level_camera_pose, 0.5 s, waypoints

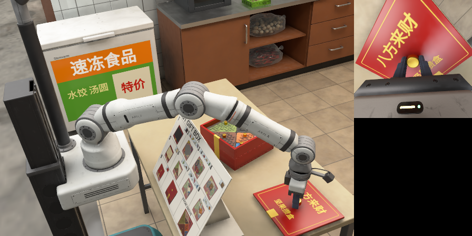R 322 954 885, 0 100 0, -44 0 -90, 29. Base. Camera 983, -5 55 84, 100 9 0
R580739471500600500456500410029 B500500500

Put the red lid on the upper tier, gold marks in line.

R578714479500600500458500409000 B501500500
